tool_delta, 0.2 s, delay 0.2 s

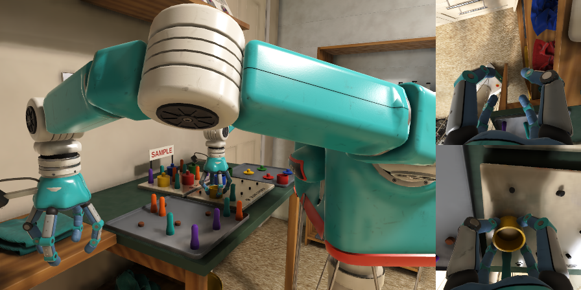R -4 327 972, 0 100 0, 95 0 31, 40, tips 0 -26 121, 27 0 122, 0 28 122, -27 0 122. L -252 251 453, 0 100 0, -100 0 -5, 60, tips 0 37 123, 37 0 123, 0 -37 123, -37 0 123. Base. Camera 363, 0 16 99, 100 -1 0

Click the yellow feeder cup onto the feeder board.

R500501497500500500507t500497500i503500500m500503500r498500500 L500500500500500500501t500501500i501500500m500500500r500500500 B500500500
